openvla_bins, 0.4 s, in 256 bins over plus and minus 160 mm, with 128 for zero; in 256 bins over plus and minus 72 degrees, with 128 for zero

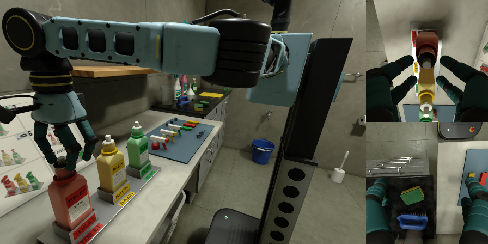R 233 -266 1127, -3 94 34, -43 29 -86, 112, tips 19 -66 131, 19 66 131, -19 66 131, -19 -66 131. L -232 70 343, -3 94 34, -92 -16 36, 38, tips 19 27 131, 19 -28 131, -19 -24 131, -19 23 131. Base. Camera 376, 4 -94 -34

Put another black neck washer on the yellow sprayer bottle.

128 128 128 128 128 128 255 128 128 128 128 128 128 128 128 128 128 128 128 128 117 124 128 128 128 80 128 128 128 128 129 128 128 128 128 128 129 128 128 128 128
